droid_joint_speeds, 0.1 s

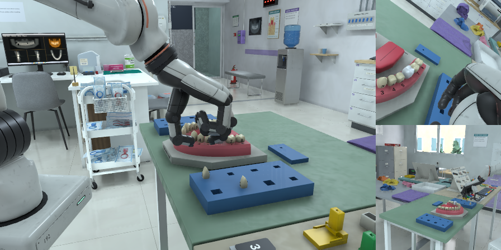R joints 6 -14 125 14 43 -51, 529 24 84, 0 0 -100, 95 31 0, 13, tips 24 42 155, 24 92 156, 9 61 105, -14 57 94, -30 56 85. Torso joints 355. Base. Camera 571 -543 301, -12 95 -28, 99 12 -2

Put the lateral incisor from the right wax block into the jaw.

[0.33, 0.30, -0.05, 0.53, 0.06, -1.00, 0.90, 0.000, 0.000, 0.000, 0.000, 0.000, 0.000, 0.000, 0.000, 0.000, 0.000, 0.000, 0.000, 0.000, 0.000, 0.000, 0.000, 0.000, 0.000, 0.00]
